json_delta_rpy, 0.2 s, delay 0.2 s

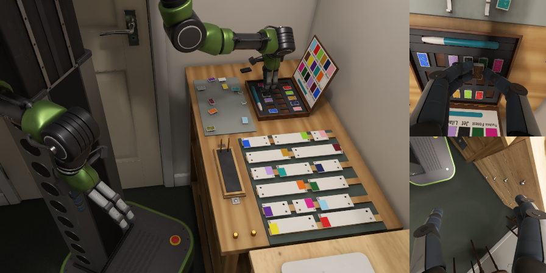R 180 -232 1024, 36 -4 -93, 93 -9 36, 126, tips 0 -75 146, 12 74 147, -12 74 147. L 355 561 870, 1 -1 -100, -50 86 -1, 15, tips 0 17 145, 12 -16 147, -12 -16 146. Base. Camera 536 -556 1708, -25 65 -71, 93 38 2

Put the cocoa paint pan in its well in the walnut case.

{"right": {"position": {"x": 0.2, "y": 0.3, "z": 0.0}}, "left": {"position": {"x": 2.6, "y": 9.4, "z": -3.2}, "grip": 0.01}}
